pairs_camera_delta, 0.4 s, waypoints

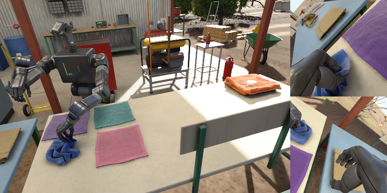R -724 7 1064, 6 89 45, -1 45 -89, 44, tips 15 17 124, 21 76 125, 4 76 125, -13 77 122, -27 79 109. L -438 236 1000, 5 87 48, 100 -8 3, 1, tips 14 -35 125, 21 -50 125, 4 -51 126, -13 -47 122, -28 -49 109. Base. Camera 1516, -6 -87 -48

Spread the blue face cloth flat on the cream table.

R: position x=+0 y=+0 z=+0 rotation rx=+0.1 ry=-0.3 rz=+0.2 grip=+1 thumb thumb_x=+0 thumb_y=+0 thumb_z=+0 index index_x=+0 index_y=+0 index_z=+0 middle middle_x=+0 middle_y=+1 middle_z=+0 ring ring_x=+0 ring_y=+1 ring_z=-1 little little_x=+0 little_y=+0 little_z=+0 | L: position x=-4 y=-48 z=-38 rotation rx=-0.3 ry=-4.5 rz=-0.4 grip=-1 thumb thumb_x=+7 thumb_y=-46 thumb_z=-27 index index_x=-3 index_y=+25 index_z=-13 middle middle_x=+1 middle_y=+14 middle_z=-8 ring ring_x=+0 ring_y=-1 ring_z=+0 little little_x=+0 little_y=+0 little_z=+0 | base forward=+0 left=+0 turn_left=+0.0
